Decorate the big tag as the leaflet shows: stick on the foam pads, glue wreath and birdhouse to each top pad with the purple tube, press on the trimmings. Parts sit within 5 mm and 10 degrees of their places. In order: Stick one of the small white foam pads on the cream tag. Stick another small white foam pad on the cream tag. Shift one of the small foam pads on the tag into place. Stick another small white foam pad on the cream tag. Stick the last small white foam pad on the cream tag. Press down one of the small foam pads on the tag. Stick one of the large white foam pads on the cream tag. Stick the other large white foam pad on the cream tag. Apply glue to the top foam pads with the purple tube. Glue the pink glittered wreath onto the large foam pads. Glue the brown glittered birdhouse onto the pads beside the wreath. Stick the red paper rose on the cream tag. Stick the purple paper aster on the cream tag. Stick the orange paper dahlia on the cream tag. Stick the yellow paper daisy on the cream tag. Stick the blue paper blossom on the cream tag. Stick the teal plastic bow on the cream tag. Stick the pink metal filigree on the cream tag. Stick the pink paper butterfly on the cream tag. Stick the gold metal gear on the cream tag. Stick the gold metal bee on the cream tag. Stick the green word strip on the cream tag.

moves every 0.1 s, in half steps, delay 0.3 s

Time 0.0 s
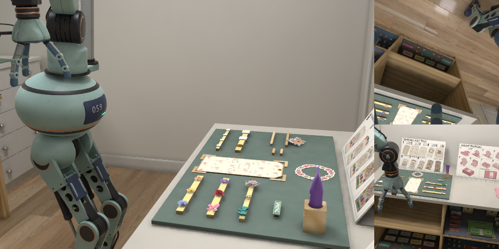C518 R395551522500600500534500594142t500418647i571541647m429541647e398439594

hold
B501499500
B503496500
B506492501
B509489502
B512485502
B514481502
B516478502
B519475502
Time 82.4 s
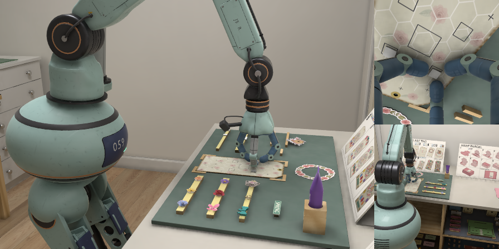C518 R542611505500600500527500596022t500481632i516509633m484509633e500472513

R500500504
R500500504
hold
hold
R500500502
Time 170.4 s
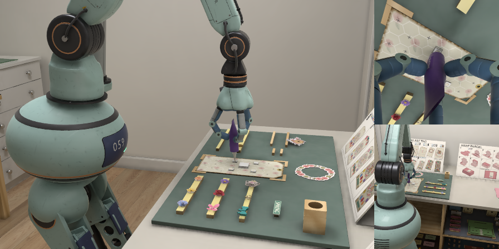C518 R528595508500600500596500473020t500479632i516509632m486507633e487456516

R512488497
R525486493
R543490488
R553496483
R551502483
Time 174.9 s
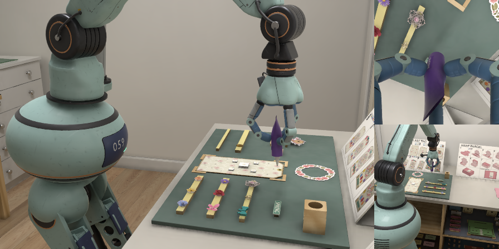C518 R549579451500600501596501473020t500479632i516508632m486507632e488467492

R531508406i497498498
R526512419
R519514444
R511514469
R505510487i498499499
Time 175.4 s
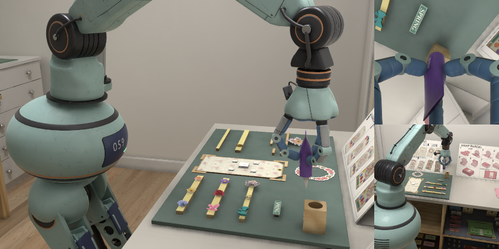C518 R556580428499600501596501473020t500479632i516508632m486507633e493485478

hold
hold
hold
R500502500
R500506500
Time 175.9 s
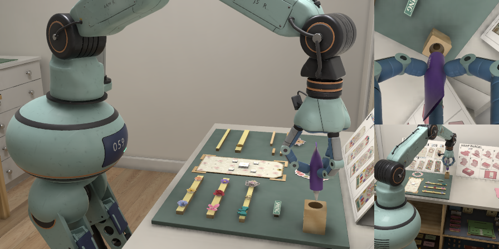C518 R558582424500600500596500473020t500479632i516509632m486507633e494490476

R500510500
R500512500
R500512500
R500510500
R500510500
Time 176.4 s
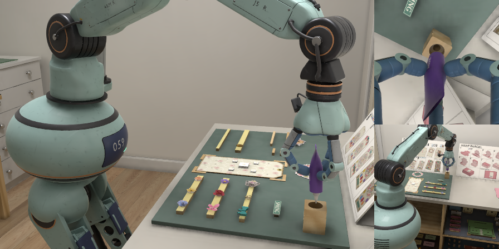C518 R558584424500600500596500473020t500479632i516509632m486507633e494491476

R500512500
R500512500
R500510500
R500510500
R500512500
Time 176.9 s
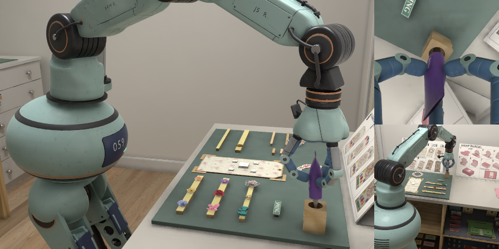C518 R558587424500600500596500473020t500479632i516509632m486507633e495493475

R500512500
R500510500
R500510500
R500512500
R500512500
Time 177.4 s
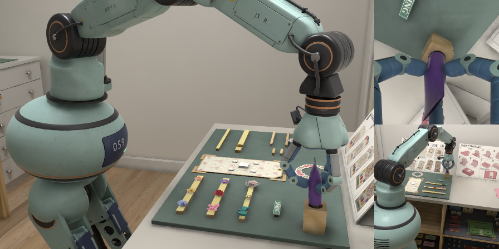C518 R558590424500600500596500473020t500479632i516509632m486507633e495494475

R500510500
R500510500
R500508500
hold
hold
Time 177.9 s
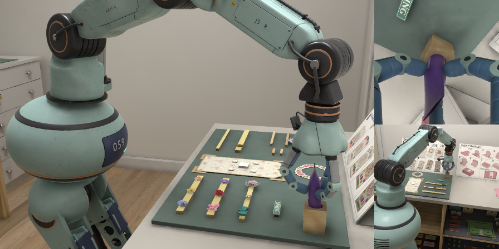C518 R558594424500600500596500473020t500479632i516509632m486507633e496496475

Rm501499499
R500500500t500501500i499500500m501500500
R500502500t500499500i501500500m499500500
Rt500497500i503501500m498501500
Rt500495500i504502500m496502500
Rt500490501i510506500m488508500
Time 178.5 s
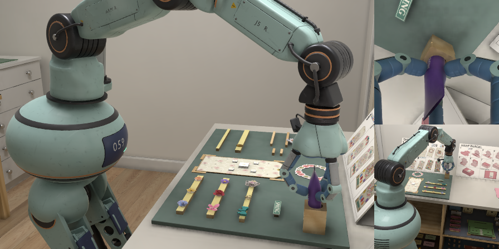C518 R558594424500600500596500473021t500479633i517509632m486507633e496496474

Rt500493500i507505500
Rt500497500m493505500
hold
R500498500
R500496500
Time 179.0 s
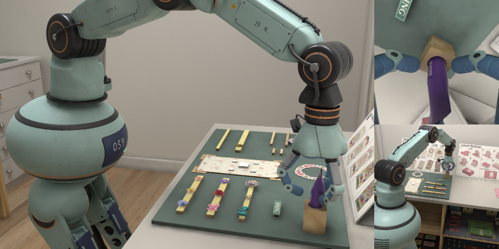C518 R558594424500600500596500473043t500470633i525514632m475514633e496497474

R500492500
R500486500
R500474500
R498460500
R498440500
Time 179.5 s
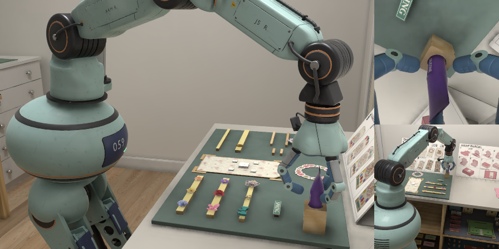C518 R558592424500600500596500473043t500470633i526515632m474515633e495495475

R500426502
R506436521500496500500
R515456547500488500500
R520478562500478502500
R521494566500470502500
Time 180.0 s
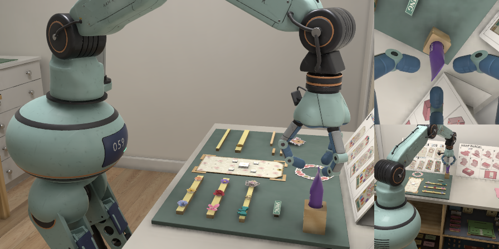C518 R558576427500600500597500476043t500470633i526515632m474515633e493487478

R523504568500466500500
R523508566500466500500
R521512566500466500500
R521514566500466500500
R521516566502464500500
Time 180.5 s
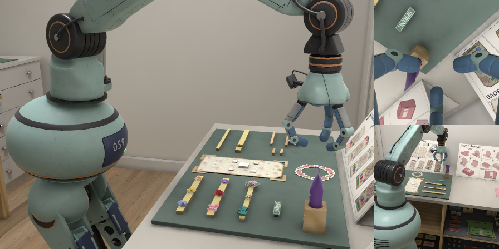C518 R564575445500600499600500505043t500470633i526515632m474515633e495480487

R520518564502464500500
R520520564500466500500
R521522566500466500500
R520522564500466500500
R520524562500466500500
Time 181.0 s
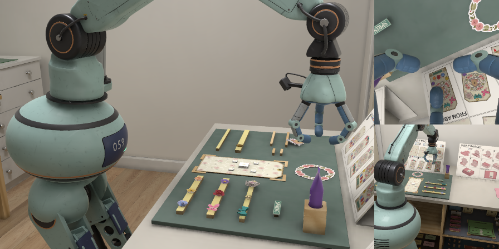C518 R570580464500600500593500537043t500470633i526515632m474515633e499479495

R520528562500466500500
R520532562500464500500
R520534560500464500500
R520534560502466500500
R518538557502466500500
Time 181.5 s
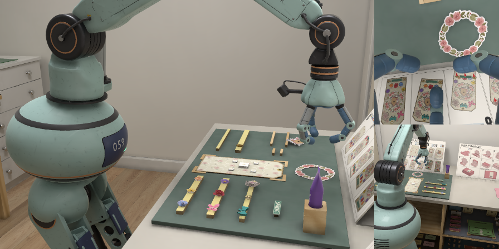C518 R575587479500600499578501563043t500470633i526515632m474515633e503481503

R515544553500466500500
R515548549500466500500
R512550541500468500500
R509544529500476498500
R506532516500486498500
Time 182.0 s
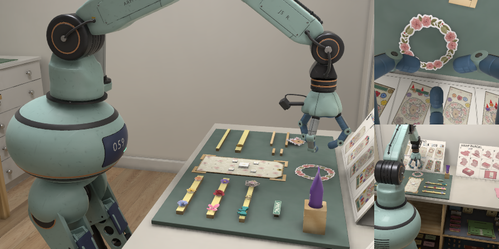C518 R580598494499600500553500585043t500470633i526515632m474515633e509489510

R501518506
R500506502
hold
hold
Rt500505500i497498501m503498500
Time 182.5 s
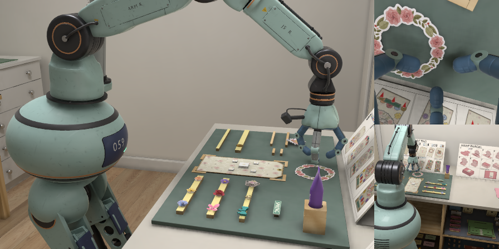C518 R582606498500600500542500591043t500470633i526515632m474515633e511493512

R500504500t500506500i496498501m505497500
R500508500t500505500i496498500
R500510498t500500499i498499499m502499499
R500510498t500502499i496498498m503498498
R500512500t500499500i499499500m501499500
R502512500t500501500i497498499m503498499
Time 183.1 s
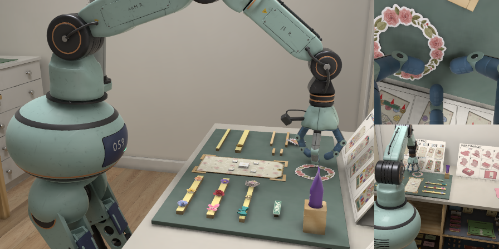C518 R581607498500600500542500591033t500475632i522513632m479512632e511494512

R502510500t500499500i500500501m500500501
R500510500t500501501
R498508500m499501501
R500506500t500501500
hold
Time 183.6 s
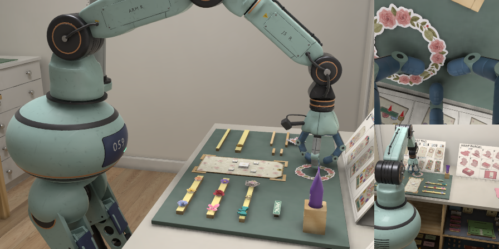C518 R582610498500600500542500591030t500476633i520512632m480511632e512496512

R500502500
R500504500
hold
R500502500
R500502500
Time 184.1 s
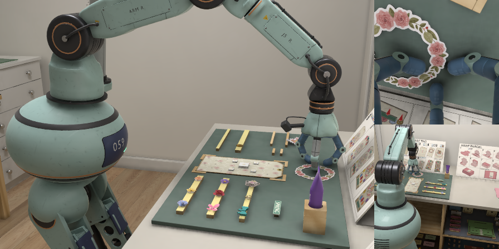C518 R582611498500600500542500591030t500477632i520512633m480512633e512497512

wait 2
Rt500505500i496498500m504498500
hold
Ri496498500m504497500
Rt500503500i496497500m504497500
Rt500503500i496497500m504498500
Rt500499500i501500500m504498500
Rt500500499i499499500m501500500
